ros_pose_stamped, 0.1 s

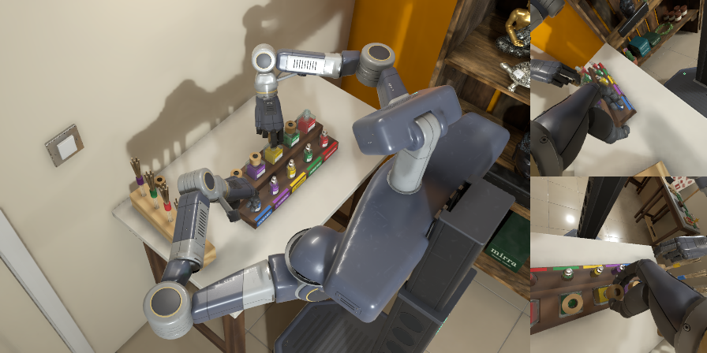R 480 -148 160, 10 -9 -99, -76 64 -13, 26, tips 16 27 124, 24 68 125, 6 67 125, -10 43 56, -22 42 51. L 384 100 143, 0 0 -100, 18 98 0, 41, tips 15 -19 124, 24 -75 125, 6 -75 125, -10 -41 66, -21 -39 60. Base. Camera -169 692 1382, 38 -47 -80, -77 -64 1
right_pose: {position: {x: 0.4801, y: -0.1476, z: 0.1595}, orientation: {x: -0.420, y: 0.905, z: -0.061, w: 0.024}}
right_gripper: {position: 0.0256}
right_thumb: {thumb_x: 0.0160, thumb_y: 0.0268, thumb_z: 0.1239}
right_index: {index_x: 0.0237, index_y: 0.0675, index_z: 0.1251}
right_middle: {middle_x: 0.0064, middle_y: 0.0672, middle_z: 0.1249}
right_ring: {ring_x: -0.0104, ring_y: 0.0432, ring_z: 0.0559}
right_little: {little_x: -0.0221, little_y: 0.0419, little_z: 0.0507}
left_pose: {position: {x: 0.3836, y: 0.0998, z: 0.1432}, orientation: {x: 0.088, y: 0.996, z: -0.002, w: 0.000}}
left_gripper: {position: 0.0410}
left_thumb: {thumb_x: 0.0148, thumb_y: -0.0189, thumb_z: 0.1244}
left_index: {index_x: 0.0240, index_y: -0.0749, index_z: 0.1254}
left_middle: {middle_x: 0.0063, middle_y: -0.0748, middle_z: 0.1253}
left_ring: {ring_x: -0.0099, ring_y: -0.0407, ring_z: 0.0664}
left_little: {little_x: -0.0214, little_y: -0.0388, little_z: 0.0597}
base: {forward: 0.0000, left: 0.0000, turn_left: 0.000}

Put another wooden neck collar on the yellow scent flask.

right_pose: {position: {x: 0.4798, y: -0.1478, z: 0.1492}, orientation: {x: -0.420, y: 0.905, z: -0.061, w: 0.024}}
right_gripper: {position: 0.0110}
right_thumb: {thumb_x: 0.0181, thumb_y: 0.0428, thumb_z: 0.1199}
right_index: {index_x: 0.0225, index_y: 0.0599, index_z: 0.1232}
right_middle: {middle_x: 0.0062, middle_y: 0.0585, middle_z: 0.1219}
right_ring: {ring_x: -0.0108, ring_y: 0.0427, ring_z: 0.0556}
right_little: {little_x: -0.0217, little_y: 0.0419, little_z: 0.0506}
left_pose: {position: {x: 0.3835, y: 0.0998, z: 0.1432}, orientation: {x: 0.088, y: 0.996, z: -0.002, w: 0.000}}
left_gripper: {position: 0.0412}
left_thumb: {thumb_x: 0.0146, thumb_y: -0.0187, thumb_z: 0.1244}
left_index: {index_x: 0.0232, index_y: -0.0742, index_z: 0.1253}
left_middle: {middle_x: 0.0063, middle_y: -0.0748, middle_z: 0.1252}
left_little: {little_x: -0.0212, little_y: -0.0388, little_z: 0.0597}
base: {forward: -0.0002, left: 0.0001, turn_left: 0.000}
